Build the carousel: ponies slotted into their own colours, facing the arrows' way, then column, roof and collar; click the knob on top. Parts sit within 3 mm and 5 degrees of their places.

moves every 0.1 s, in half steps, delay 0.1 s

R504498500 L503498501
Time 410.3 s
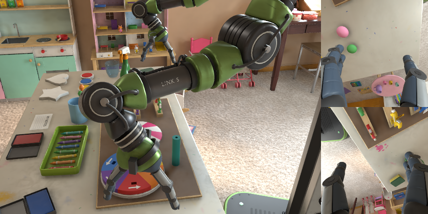C530 R496621570500600500403500525126t500425646i512574647m488574647e557535553 L487621360500600500597500475126t500575645i512426647m488426647e547549402

R500492504 L499492498498500501500
R495484507 L492482493497500504500
R485472514501500502500 L482468487496502506500
R479462520502500504500 L471458479495502507500
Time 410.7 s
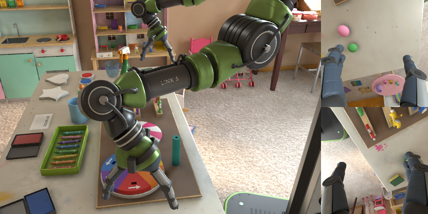C530 R494619571500600500403500525126t500425646i512574647m488574647e556533554 L486619359499600499597501474126t500575645i512426647m488426647e546548402

R477458521 L469456478493504508500
R480464519 L475460481495502507500
R490476512 L486472489496502504500
R497486508 L496484496
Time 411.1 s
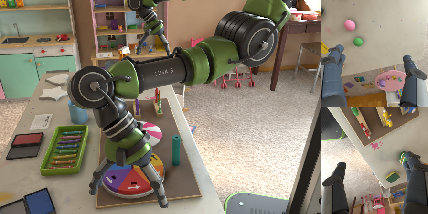C530 R490614574499600501403499525126t500425646i512574647m488574647e552527556 L480613355495600496596504473126t500575645i512426647m488426647e544546400

hold
hold
hold
R506496499
hold
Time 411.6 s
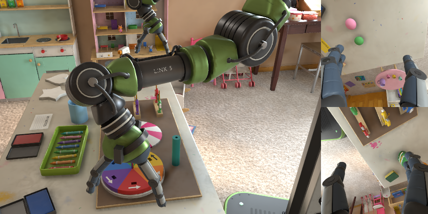C530 R489613575499600501403499525126t500425646i512574647m488574647e551526556 L480612355494600495596504473126t500575645i512426647m488426647e544546400

L504496503
L506496504
hold
hold
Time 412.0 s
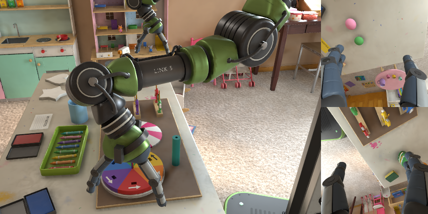C530 R489613574499600501403499525126t500425646i512574647m488574647e551527556 L480612355495600495596504473126t500575645i512426647m488426647e544546401

hold
hold
R507502501e502504499 L503502501
R507516501e500518500 L503514501e496514500
R507534501e500534500 L503532501e496532500
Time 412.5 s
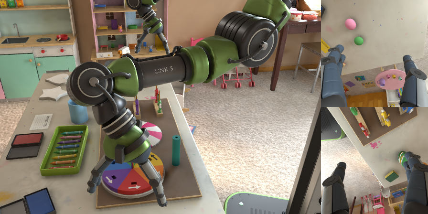C530 R490614574499600501403499525126t500425646i512574647m488574647e552528556 L481613355495600495596504473126t500575645i512426647m488426647e544547401

R504550500e492536502 L503550501e496544500
R503562501e485530505 L501562502e495550498
R503564501e482528505 L501566502e495552498
R504558500e490540503 L504560503e497552499
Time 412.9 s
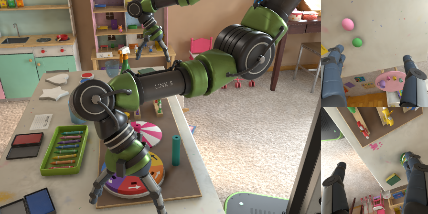C530 R490625574499600501403499525126t500425646i512574647m488574647e551535556 L480623355494600495596504472126t500575645i512426647m488426647e544556400

R504552500e496550502 L504554503e497552499
R506542499e508566498 L504542503e498554501
R507528501e510558497 L503528501e498542501
Re506532499 Le497522499
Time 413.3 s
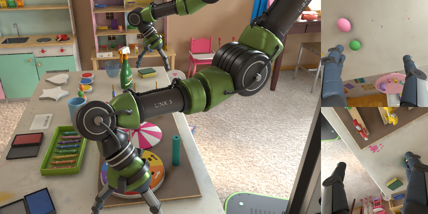C530 R489633574499600501403499525126t500425646i512574647m488574647e552546556 L480632355495600495596504473126t500575645i512426647m488426647e544566401

hold
hold
hold
hold
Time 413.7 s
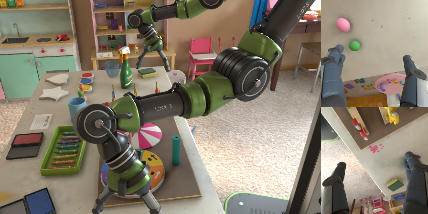C530 R490633574499600501403499525126t500425646i512574647m488574647e552548556 L480632355495600495596504473126t500575645i512426647m488426647e544567401

L504498503 B500500499
B504498492
B512494478
B521490462
R501506506498500501500 B528486448
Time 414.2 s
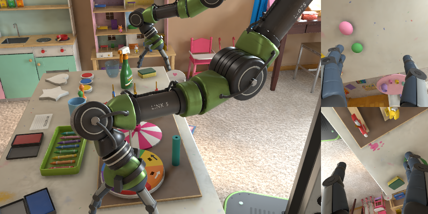C530 R492632582499600502404498529126t500425646i512574647m488574647e553547564 L474632363494600496595505469126t500575645i512426647m488426647e536567409

R497506508 B533483437
B537481430
R505498502 B538481428
B537481430
